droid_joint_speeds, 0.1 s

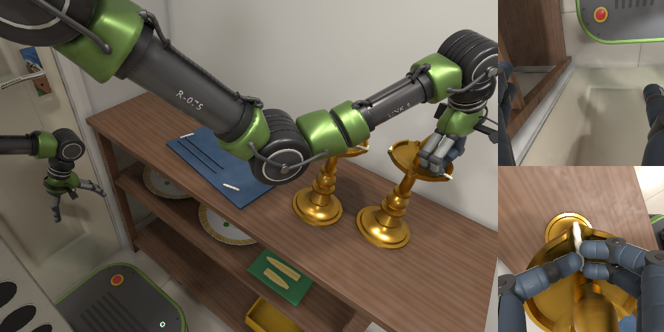R joints 39 41 80 1 -90 161, 555 -637 1052, -22 -8 -97, -90 39 17, 0, tips 0 -8 129, 12 8 131, -12 8 131. L joints -10 -35 100 0 -95 0, 158 206 654, 17 -3 -99, -97 17 -17, 126, tips 0 75 145, 12 -74 147, -12 -74 147. Torso joints 652. Base. Camera -74 -597 1466, 62 42 -67, 61 -79 7

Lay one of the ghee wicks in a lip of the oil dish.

[0.00, 0.00, 0.00, 0.00, 0.00, 0.00, 1.00, 0.000, -0.017, 0.002, 0.000, 0.016, 0.005, 0.000, 0.015, 0.005, 0.00, 0.00, 0.00, 0.00, 0.00, 0.00, 0.00, 0.000, 0.000, 0.000, 0.000, 0.000, 0.000, 0.000, 0.000, 0.000, 0.000, 0.000, 0.000, 0.00]
